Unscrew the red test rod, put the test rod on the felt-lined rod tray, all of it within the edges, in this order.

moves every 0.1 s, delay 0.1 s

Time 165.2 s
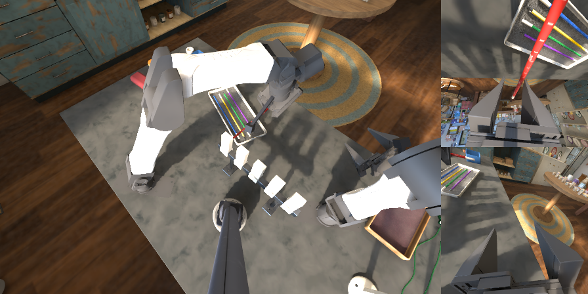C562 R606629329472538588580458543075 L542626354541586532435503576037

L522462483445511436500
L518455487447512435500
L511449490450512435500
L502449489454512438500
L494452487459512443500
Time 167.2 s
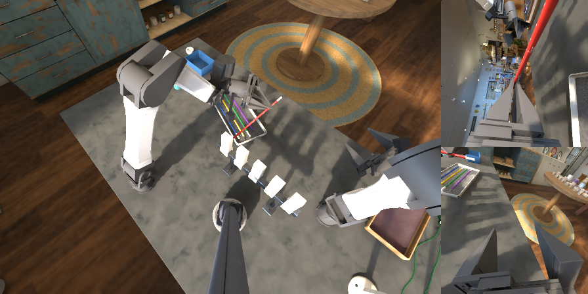C562 R606629329472538588580458543075 L543623353596516476489597521005

L461538505552501570500
L459530510556498572500
L457522515558497572500
L456515517559495571500
L456507519559495570500
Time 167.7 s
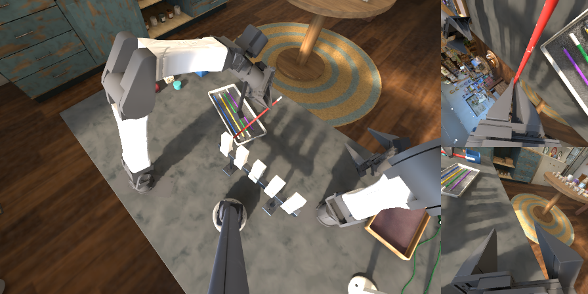C562 R606629329472538588580458543075 L543624354567573508442546567005

L460500519559495568500
L465494520558496566500
L473491518555497561500
L483490516549498554500
L493492514539500542500
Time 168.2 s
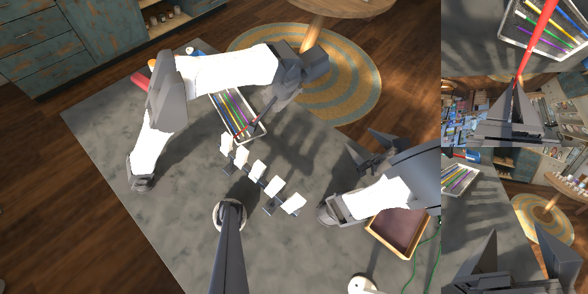C562 R606629329472538588580458543075 L542625355515579560438460568005

L502496513527501528500
L505498511515502514500
L508499510506502503500
hold
hold
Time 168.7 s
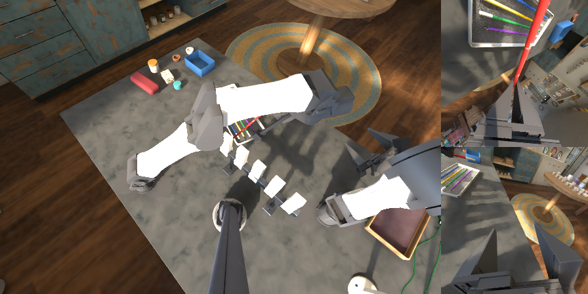C562 R606629329472538588580458543075 L541624356494563577453430554005

L513504500494503490532
L517508491486504480500
L519508484472505469500
L521498479460507458500
L527483480450507446500
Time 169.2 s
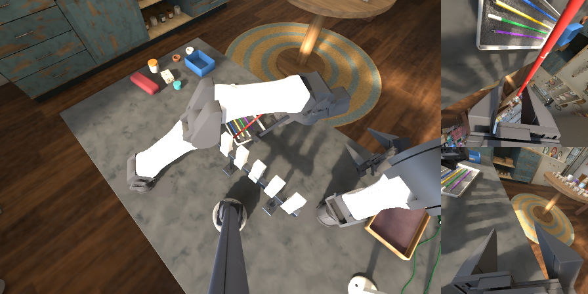C562 R606629329472538588580458543075 L542629354502571570448441562037

L528478480444508441500
L528474482442509438500
L526472482442510437500
L524468482443511437500
L522462483445511436500
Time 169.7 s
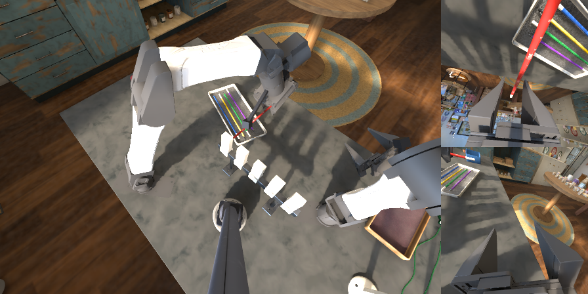C562 R606629329472538588580458543075 L542626354552583521436522574037

L518455487448512436500
L511449490451511435500
L502449490454512438500
L493451488459512443500
L489462486465511452500
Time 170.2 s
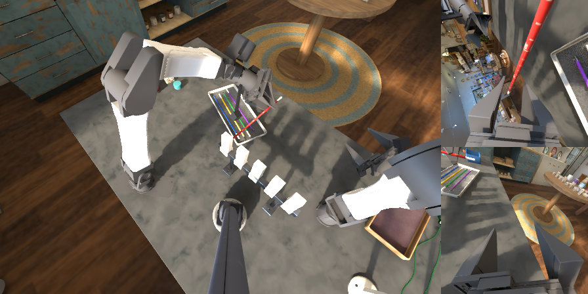C562 R606629329472538588580458543075 L544623354592535483473589537037

L488479486470510462489
L489497487475507475500
L492504491482505485474
L494500493
L495501495495503495500
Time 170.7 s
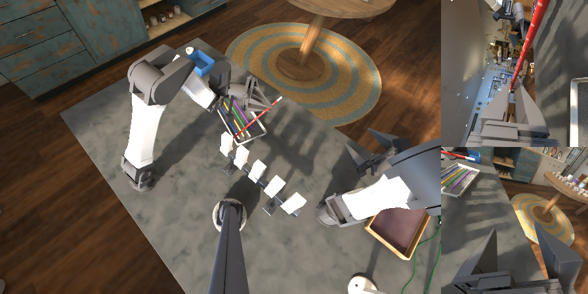C562 R606629329472538588580458543075 L542623352597494475507600503005

hold
L496503496500502499500
L497514497503502506500
L496527497506502514500
L492538495512502525500
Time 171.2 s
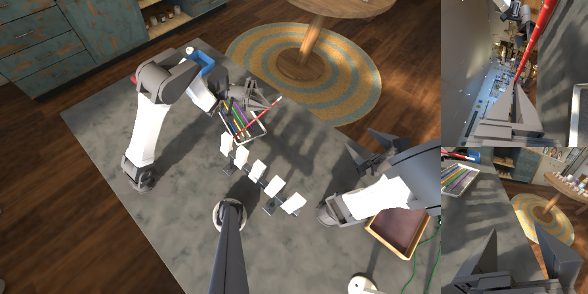C562 R606629329472538588580458543075 L542623352596491475509600500005

L487546493519503537500
L479549491529503548500
L471549492538504558500
L465544497546502565500
L461538505552500570500
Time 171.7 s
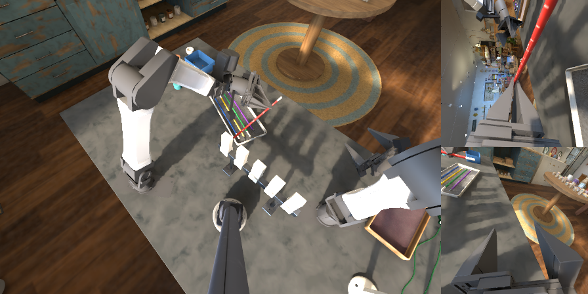C562 R606629329472538588580458543075 L543623353594528478480593530005

L459530510556498572500
L457522515558497572500
L456514517559496571500
L456507518559495570500
L459500519559495569500
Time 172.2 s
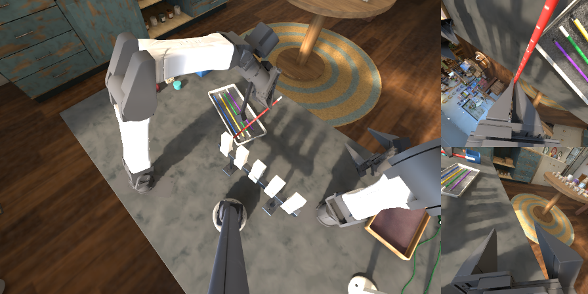C562 R606629329472538588580458543075 L543624354558580518437530572005

L464493519558496567500
L473491518555497562500
L482490517549499555500
L492493515539500542500
L501497513527501528500
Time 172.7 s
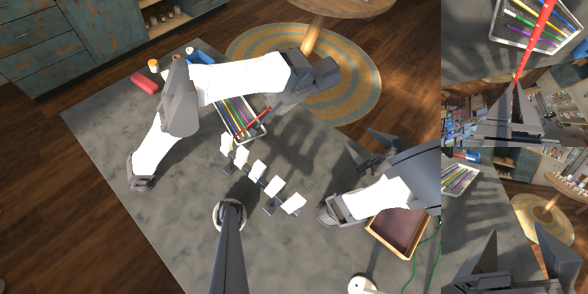C562 R606629329472538588580458543075 L542624355506573568443447563005

L505499512515502514500
L508500511506502504500
hold
hold
L512505501494503490533
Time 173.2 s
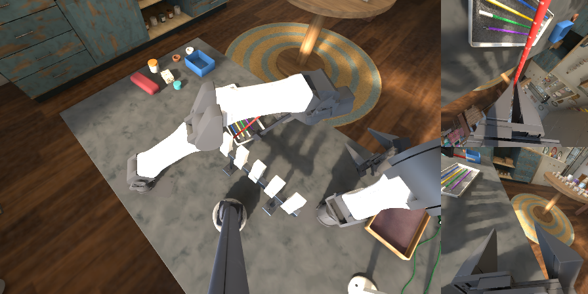C562 R606629329472538588580458543075 L541624356495563577453430554005

L516508492486504481500
L519509484472506469500
L522498479460507458500
L528482480451507446500
L530475480444508439500
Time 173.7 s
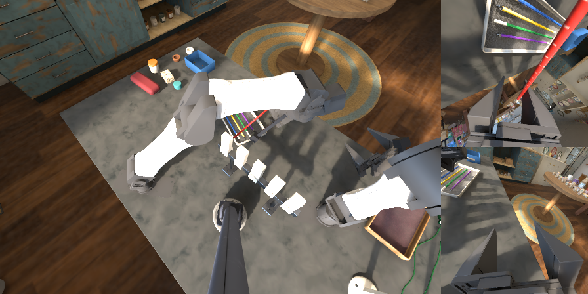C562 R606629329472538588580458543075 L541629353508578562443452567038

L529472482442509437500
L526471483442510437500
L524468483443511437500
L522463483445511436500
L517457487447512435500
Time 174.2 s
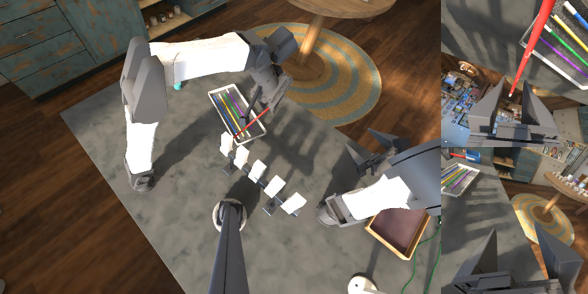C562 R606629329472538588580458543075 L543625354562578511440538570038

L510450490450512435500
L502449490454512438500
L494451488459512443500
L490463486465511452500
L488481486469510463488
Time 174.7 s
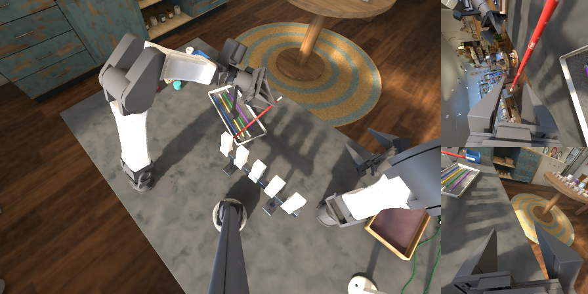C562 R606629329472538588580458543075 L543621354596521480485595529038

L489498487475507476500
L491504491482505485471
L493500494
L495501496495502495500
hold
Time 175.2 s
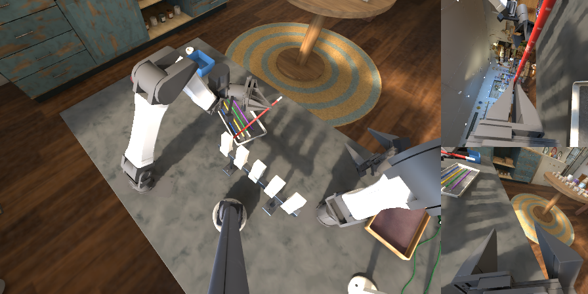C562 R606629329472538588580458543075 L542623352596492475508600501005

L496504496500502499500
L496515497503502506500
L496528497506502514500
L492538494512502525500
L486546492520502537500
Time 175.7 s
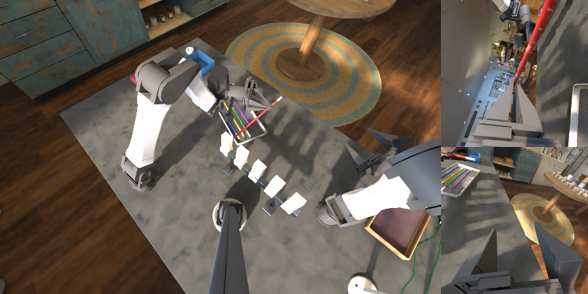C562 R606629329472538588580458543075 L542623352596494474507600502005

L478549491529503548500
L470549492538504558500
L464544497546503565500
L460538505552501570500
L458530510556499572500
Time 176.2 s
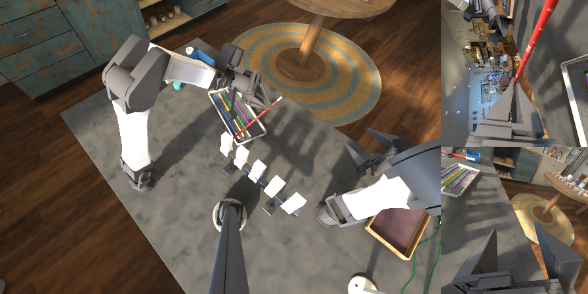C562 R606629329472538588580458543075 L543623353590540482469586540005

L457522515558497572500
L456514517559496571500
L456507518559495570500
L459500519559495569500
L464493520558496567500
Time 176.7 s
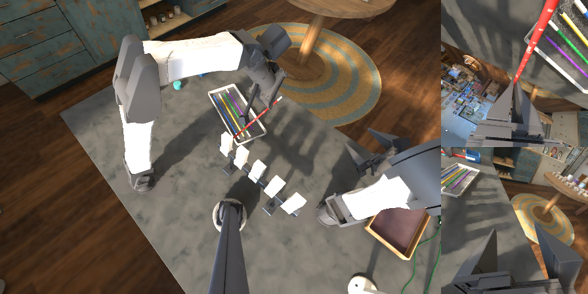C562 R606629329472538588580458543075 L543624354547583529434512574005

L472490518555497562500
L482489516549499555500
L493492514539500542500
L502496513527501528500
L506498512515502514500
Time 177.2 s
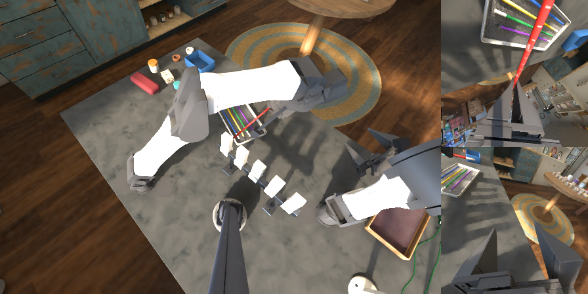C562 R606629329472538588580458543075 L541624355499568573448437558005

L508499511506502503500
hold
L510500510
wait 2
L513504501495503489532
L517508491486504480500
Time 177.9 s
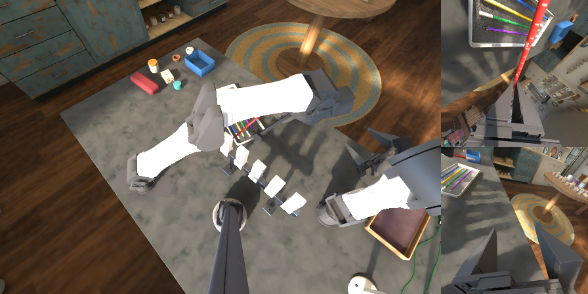C562 R606629329472538588580458543075 L541624356494564577453430554007

L519508484472506469500
L522497479460507457500
L527482480450507446500
L529478481444508441500
L529475482443509439500
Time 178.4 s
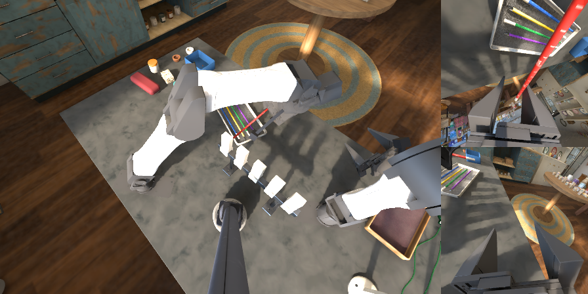C562 R606629329472538588580458543075 L542627353519583553438468572037

L527473482443510438500
L524469481444511437500
L521462483445511436500
L517455488447511435500
L511449491450512435500
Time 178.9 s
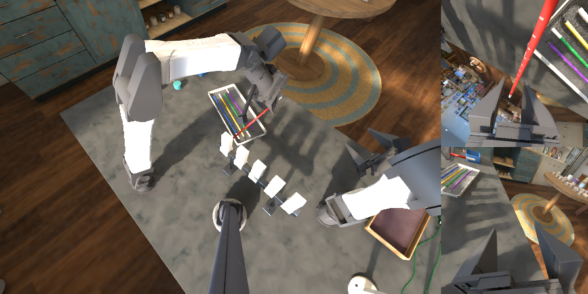C562 R606629329472538588580458543075 L543626353571570501445554564037

L503449491454512438500
L494453488459512443500
L490465486464511452500
L488482485469510463489
L489497487475508475500
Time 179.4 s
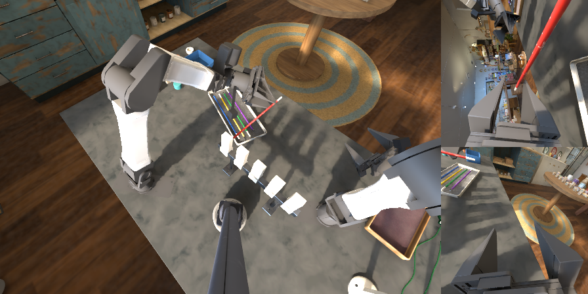C562 R606629329472538588580458543075 L543621354597511478494598521037

L492503490482505485472
L494498494
hold
L496501496498502497500
L496503496500502499500
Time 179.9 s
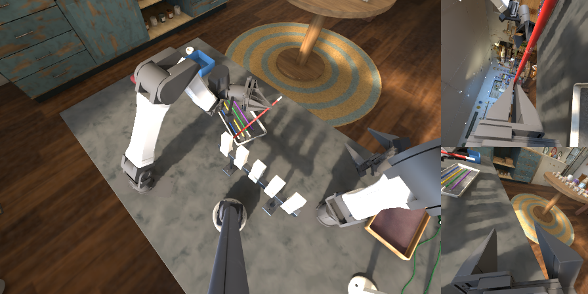C562 R606629329472538588580458543075 L542623352596492474509600500005

L497514497502502506500
L496527497506502514500
L492537495512502525500
L486546493520502537500
L478549492529503548500
